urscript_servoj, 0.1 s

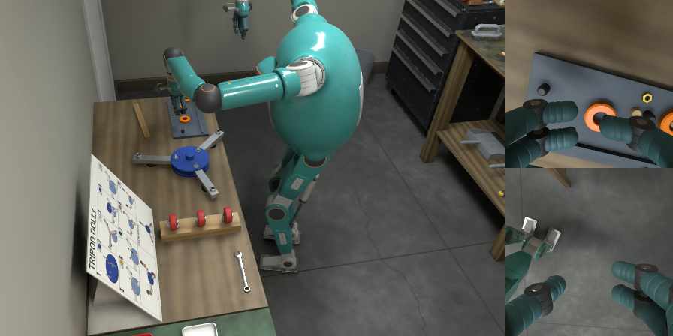R joints 70 96 -41 131 -69 96 -62, 307 -310 210, 0 0 -100, 47 -88 0, 40, tips 0 -29 145, 12 28 146, -12 28 146. L joints 83 50 -67 93 -92 91 2, 486 150 80, -2 0 -100, 54 -84 -1, 16, tips 0 17 130, 12 -16 131, -12 -16 130. Torso joints 483. Base. Camera 46 1694 1187, 6 -75 -66, -99 -13 5
servoj([1.2286, 1.6842, -0.7175, 2.2845, -1.2017, 1.6702, -1.0825]) # right
rq_move(175) # right
set_thumb([0.000, -0.029, 0.145]) # right
set_index([0.012, 0.028, 0.146]) # right
set_middle([-0.012, 0.028, 0.146]) # right
servoj([1.4436, 0.8771, -1.1701, 1.6232, -1.6140, 1.5857, 0.0386]) # left
rq_move(223) # left
set_thumb([0.000, 0.017, 0.130]) # left
set_index([0.012, -0.016, 0.131]) # left
set_middle([-0.012, -0.016, 0.130]) # left
set_torso([0.483])
set_base([0.000, 0.000, 0.0000])

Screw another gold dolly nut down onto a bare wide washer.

servoj([1.2281, 1.6846, -0.7173, 2.2845, -1.2009, 1.6690, -1.0828]) # right
set_index([0.012, 0.027, 0.146]) # right
servoj([1.4859, 0.7248, -1.1952, 1.4362, -1.6416, 1.5750, -0.0806]) # left
set_thumb([0.000, 0.017, 0.129]) # left
set_index([0.012, -0.017, 0.131]) # left
set_middle([-0.012, -0.015, 0.130]) # left
